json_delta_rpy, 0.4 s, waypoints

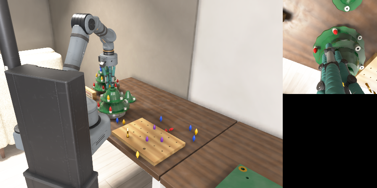R 522 119 149, -1 0 -100, 73 -68 0, 17. Base. Camera -592 -502 664, 85 32 -41, 36 -93 1

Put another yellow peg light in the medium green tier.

{"arm": {"position": {"x": 0.3, "y": -0.1, "z": -9.5}, "rotation": {"roll": -0.1, "pitch": 0.0, "yaw": 0.1}, "grip": 0.10}}
